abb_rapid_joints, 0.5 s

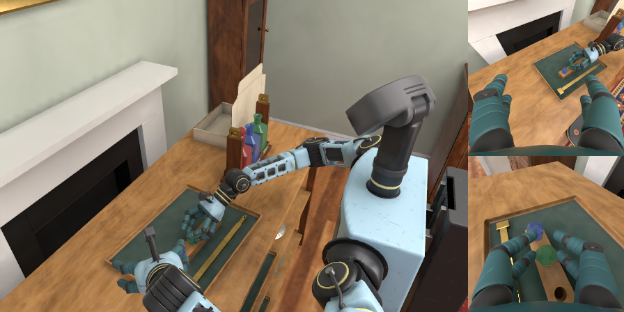R joints 52 39 -71 97 -106 31 -107, 568 4 85, 39 74 -56, 89 -47 0, 23, tips 19 -20 131, 19 19 130, -19 24 131, -19 -23 131. L joints 52 115 -41 127 136 -41 58, 468 302 335, 61 -52 -59, -64 -77 2, 112, tips 19 66 131, 19 -66 131, -19 -66 131, -19 66 131. Torso joints 689. Base. Camera 133 666 937, 33 -75 -58, -91 -42 2
T_ROB_R: MoveAbsJ [52.1,39.0,-70.6,96.7,-106.1,31.5,-107.1], vmax, fine, tool0;
T_ROB_R: g_MoveTo 22.7;
T_ROB_R: Set_thumb [18.6,-20.1,130.8];
T_ROB_R: Set_index [18.6,18.7,130.5];
T_ROB_R: Set_middle [-18.6,23.6,131.2];
T_ROB_R: Set_ring [-18.6,-23.1,131.3];
T_ROB_L: MoveAbsJ [51.6,114.8,-40.9,127.5,135.7,-41.0,58.0], vmax, fine, tool0;
T_ROB_L: g_MoveTo 111.7;
T_ROB_L: Set_thumb [18.6,66.1,131.0];
T_ROB_L: Set_index [18.6,-66.1,131.0];
T_ROB_L: Set_middle [-18.6,-66.1,131.0];
T_ROB_L: Set_ring [-18.6,66.1,131.0];
Set_torso [689.1];
Set_base [0.0,0.0,0.0];

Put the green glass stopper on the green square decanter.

T_ROB_R: MoveAbsJ [55.0,40.2,-69.3,100.1,-106.6,34.9,-103.1], vmax, fine, tool0;
T_ROB_R: g_MoveTo 24.4;
T_ROB_R: Set_thumb [18.6,-21.0,131.0];
T_ROB_R: Set_index [18.6,20.7,130.9];
T_ROB_R: Set_middle [-18.6,17.6,130.6];
T_ROB_R: Set_ring [-18.6,-17.8,130.3];
T_ROB_L: MoveAbsJ [51.7,114.7,-41.0,127.5,135.7,-41.1,57.9], vmax, fine, tool0;
